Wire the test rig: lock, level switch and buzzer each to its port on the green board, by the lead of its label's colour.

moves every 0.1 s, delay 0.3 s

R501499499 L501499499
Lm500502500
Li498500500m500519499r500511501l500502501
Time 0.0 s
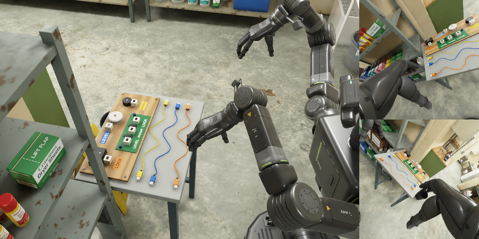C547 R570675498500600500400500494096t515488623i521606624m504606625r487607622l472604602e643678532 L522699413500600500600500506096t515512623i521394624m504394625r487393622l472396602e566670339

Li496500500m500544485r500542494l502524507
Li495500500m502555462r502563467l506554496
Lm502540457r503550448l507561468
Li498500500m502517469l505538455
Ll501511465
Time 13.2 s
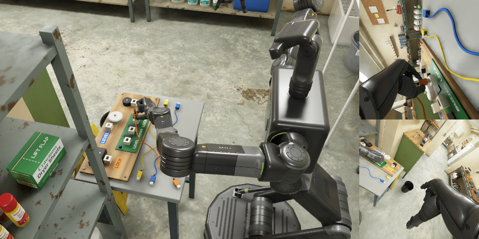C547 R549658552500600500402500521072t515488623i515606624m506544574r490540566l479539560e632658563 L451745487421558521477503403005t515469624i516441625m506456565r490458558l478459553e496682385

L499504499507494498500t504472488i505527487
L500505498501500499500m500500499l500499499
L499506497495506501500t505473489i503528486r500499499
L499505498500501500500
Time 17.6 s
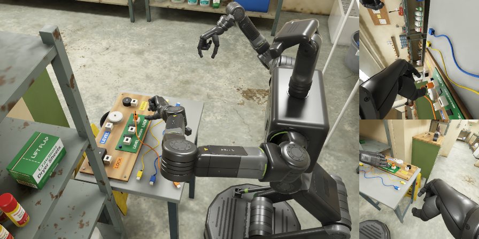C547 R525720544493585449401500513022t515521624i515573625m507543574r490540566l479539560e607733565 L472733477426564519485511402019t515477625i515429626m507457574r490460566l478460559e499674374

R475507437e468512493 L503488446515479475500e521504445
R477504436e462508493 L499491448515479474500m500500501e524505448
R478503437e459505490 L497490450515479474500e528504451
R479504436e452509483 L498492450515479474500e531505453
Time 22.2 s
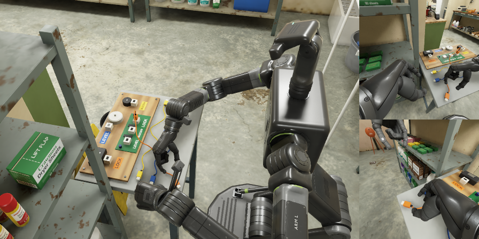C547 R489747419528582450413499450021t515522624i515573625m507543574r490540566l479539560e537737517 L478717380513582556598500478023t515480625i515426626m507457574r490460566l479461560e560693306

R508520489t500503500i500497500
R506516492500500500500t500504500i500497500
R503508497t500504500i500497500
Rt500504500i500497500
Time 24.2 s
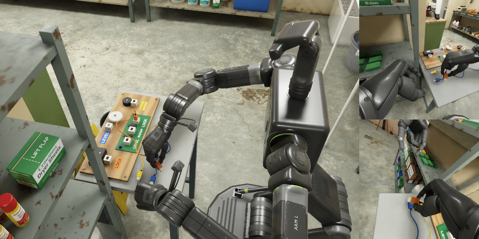C547 R472735420484598491438483424004t516534624i515562625m507544569r490540560l479539555e525715511 L478717380513582556598500478023t515480625i515426626m507457574r490460566l479461560e560693306

R466497513519487526500i502488496m500500497
R464497514519487526500r499501498l500501499e497486502
R459499516518487526500m500501498r499501499l500501499e498488502
R455503517516488524500
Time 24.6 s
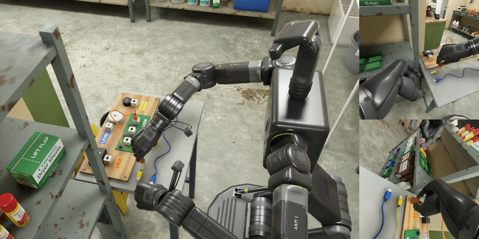C547 R458734425453588509457486411003t516535624i516562625m507544565r491540558l479540552e523709512 L478717380513582556598500478023t515480625i515426626m507457574r490460566l479461560e560693306

R456510516511492517500r500502499
R462517513506496509500
R474518509503498504500
R485515505
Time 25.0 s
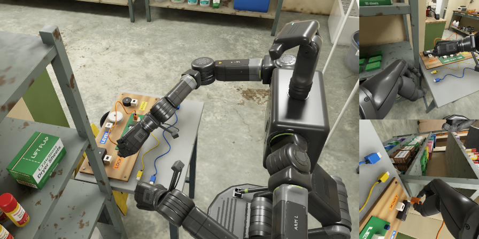C547 R436734432422561517477499403003t516535624i516562625m507545563r490542557l478541551e523706511 L478717380513582556598500478023t515480625i515426626m507457574r490460566l479461560e560693306

R494508502t501510497i501490497
Rt501506499i501494499
Rt501504499i501495499m500500501r500500501
Rm500500502l501500501
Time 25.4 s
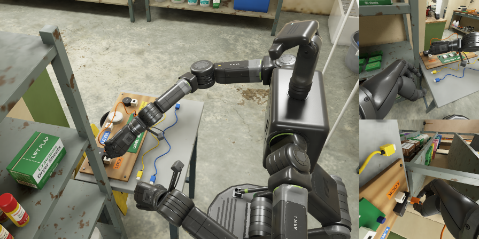C547 R428741434420557517479501402003t516535624i516562625m507545563r490543556l478541551e522708508 L478717380513582556598500478023t515480625i515426626m507457574r490460566l479461560e560693306

Rr500499502
Rm499500502l500499502
hold
R502498500
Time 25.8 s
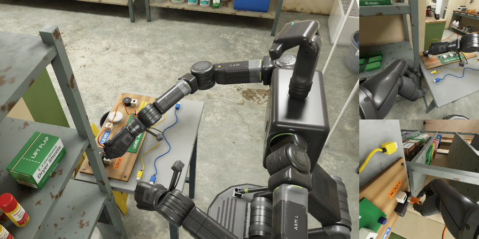C547 R428741434420557517479500402004t516534624i516562625m507545565r490542558l479541552e522708508 L478717380513582556598500478023t515480625i515426626m507457574r490460566l479461560e560693306

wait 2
R501498501
hold
R501500502499500501500
R502504503497500502500
R502507503497500502500
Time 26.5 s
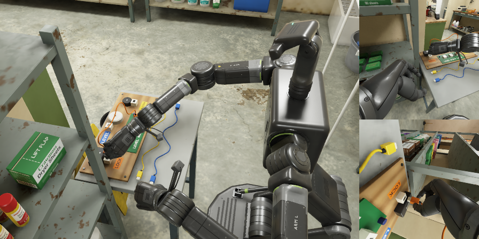C547 R428741434420558517479500402004t516534624i516562625m506545565r490542558l478540553e522708508 L478717380513582556598500478023t515480625i515426626m507457574r490460566l479461560e560693306

R501505502498500501500
R501503501
R501502501499500500500
R501502501499501500500
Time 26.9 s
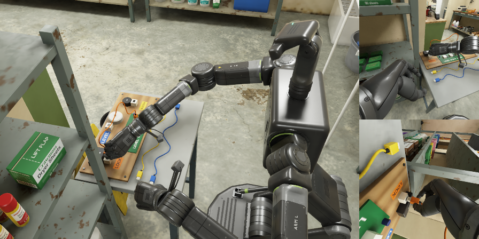C547 R428743435419556515479497402004t516534624i516562625m506545565r490542558l478540553e523711509 L478717380513582556598500478023t515480625i515426626m507457574r490460566l479461560e560693306

R501502502498501501500
R502502501498501501500
R501501501499501500500t500506498
Rt501507498i501493498
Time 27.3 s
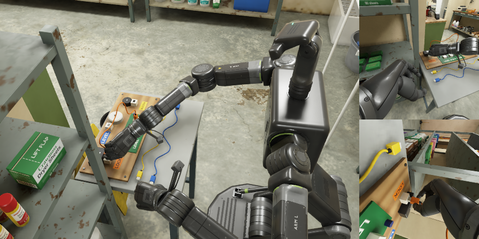C547 R428744435419556515478495402004t516534624i516562625m506545565r490542558l478540553e524713509 L478717380513582556598500478023t515480625i515426626m507457574r490460566l479461560e560693306

R501500501t501508498i501491497m500500499r500501499l501501499
Rt501509498i501490497m500500498r500501498l501501498
R501501502498502500500t502516494i502483494m500500499r500500499l500501499
R501502502494505501500t504526489i505475489
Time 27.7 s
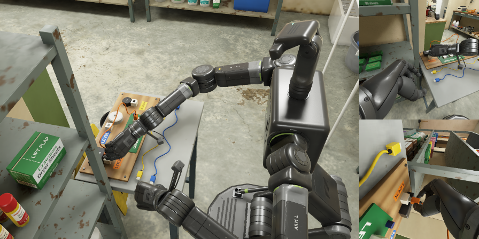C547 R428744435419556515478494403004t516535624i516562625m506545565r490542558l478541553e524713509 L478717380513582556598500478023t515480625i515426626m507457574r490460566l479461560e560693306

R501503502495503501500t504528488i505473488m500500499r500500499
R501503502503496500500l500500499
R500504502503496500500
R500504502495505501500i505472487
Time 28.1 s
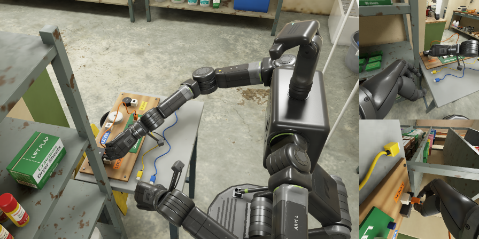C547 R428745435419557515474489404002t515536624i515562625m506545564r490542557l478542552e525717509 L478717380513582556598500478023t515480625i515426626m507457574r490460566l479461560e560693306

R501505502
R501505502502498499500
R500505503505495499500e495484503
R499506504500500499500e499498500
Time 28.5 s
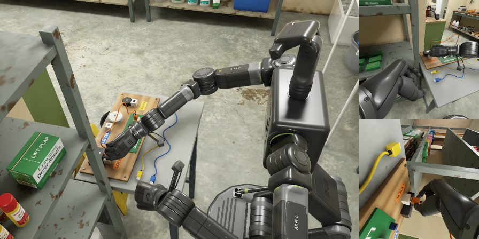C547 R428746435418556515473486405002t514536624i516562625m506545563r490542556l478542551e526719509 L478717380513582556598500478023t515480625i515426626m507457574r490460566l479461560e560693306

R499506504496504500500e503510498
R500506503t507526488r499501500e502509497
Re501504498
hold
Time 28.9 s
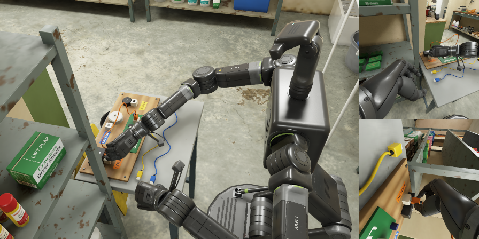C547 R428746435418556514475487404002t513536624i516562625m506545563r490542556l478542551e525717510 L478717380513582556598500478023t515480625i515426626m507457574r490460566l479461560e560693306

Ri505473488
R499507503499502499500t507528487i505471486
R499509504496504500500i506470486
R500511504t508528487
R500513504502498499500
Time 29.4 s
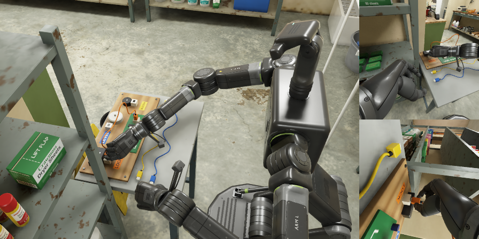C547 R428746435418555514474486404002t514537624i515562625m506545563r489543556l478542551e526718509 L478717380513582556598500478023t515480625i515426626m507457574r490460566l479461560e560693306

R499514505503497498500
R498515505499501498500
R499514505497504499500
Rt506528487i506470486
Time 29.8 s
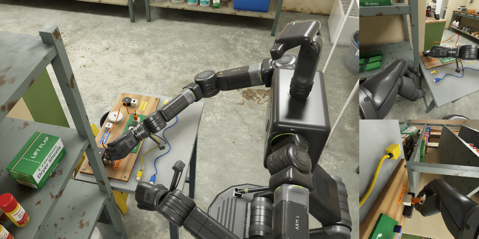C547 R428747435417555513475484405001t513537623i515562625m506545563r489543556l478542551e526720510 L479717380513582556598500478023t515480625i515426626m507457574r490460566l479461560e560693306

R499512505500502498500
hold
hold
R499506503505498497500t505514495i503483495
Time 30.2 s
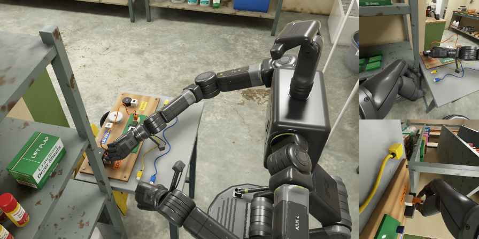C547 R428748435417555513472481406001t510538623i515563625m506545563r489543556l478542551e527723509 L479717380513582556598500478023t515480625i515426626m507457574r490460566l479461560e560693306

R499502501510495496500t501500500i500499500
R500500500510494497500t500499500i500501500
R500498500508495498500t500499500i500501500
R500497500t500499500i500501500
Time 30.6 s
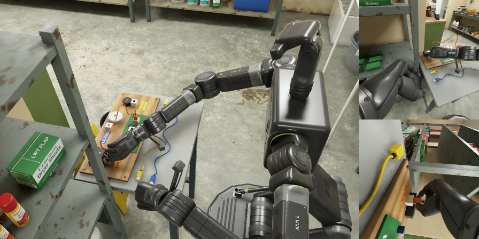C547 R428748435418556513474485405001t510538623i515564625m506545563r489543556l478542551e526718509 L478717380513582556598500478023t515480625i515426626m507457574r490460566l479461560e560693306

R502495499t500498500i500502500
R509493499t502489500i500508499m500500502r500498503l501499503
R517487498t504486501i500506500m500499507r500499503
R530479496t505490501i500503500m500499509r500498506l501498506
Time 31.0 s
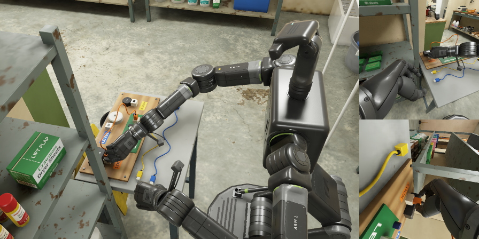C547 R428748435419556514479494402005t510535623i515566626m506545563r489543556l478542551e524713509 L478717380513582556598500478023t515480625i515426626m507457574r490460566l479461560e560693306

R540472495499502499500t503497501i500499500m500499507
R539472496491508493500m500500504r500500504l500500503
R532476497481516487500t501498500i500502500m500500502r500500502l500500502
R525481499476520484500i500502500r500500502
